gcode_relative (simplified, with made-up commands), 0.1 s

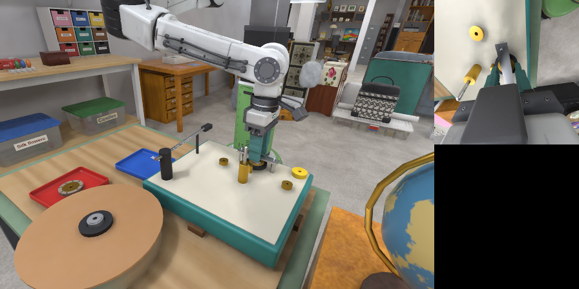R 519 370 912, 0 0 -100, -99 -14 0, 36. Base. Camera 981 618 1208, -67 -57 -47, -66 75 4

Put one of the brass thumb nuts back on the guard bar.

G91 G1 X0.1 Y0.1 Z3.1
